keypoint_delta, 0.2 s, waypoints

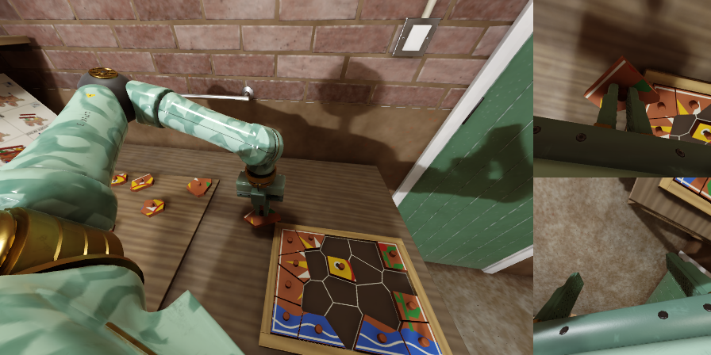R 468 286 -66, 0 100 1, -48 -1 88, 110. L -13 397 304, 0 100 0, 99 0 -16, 12. Base. Head 37 42. Camera 1285, 0 67 74, 100 0 0

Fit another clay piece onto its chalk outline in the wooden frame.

R500500500500500499500500499 L554500485490499499515499501 B500500500
